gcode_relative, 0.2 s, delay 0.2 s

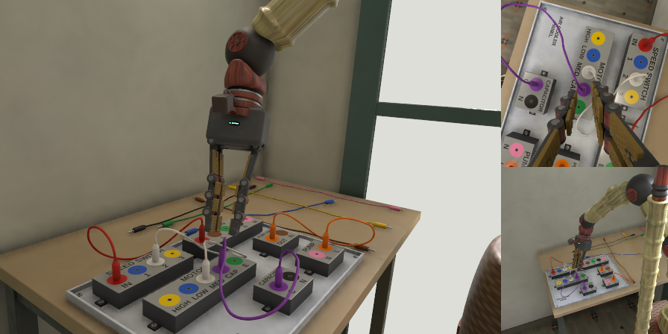R 489 359 107, -16 30 -94, 90 44 -1, 22. Camera 107 737 316, 65 -73 -22, -74 -67 6

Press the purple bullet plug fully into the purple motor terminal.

G91 G1 X-2.8 Y2.7 Z-11.3 A-0.5 B-0.4 C0.0 S17.9
